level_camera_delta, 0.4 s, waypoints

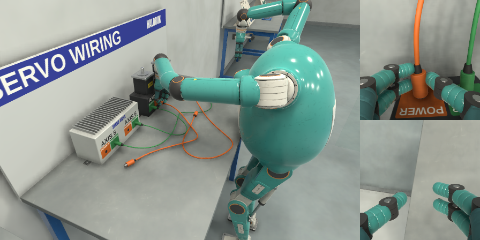R 354 505 1427, 0 100 0, -18 0 -98, 32, tips 0 -25 146, 12 24 147, -12 24 146. L -103 648 1116, -4 100 4, -52 1 -85, 12, tips 0 14 145, 12 -14 146, -12 -15 147. Base. Camera 699, 0 57 82, 100 0 0

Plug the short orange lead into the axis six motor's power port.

R499500501500500500499t500500500i500500500m500501500 L489500504501500501488t500478489i500515494m500519492 B500500500
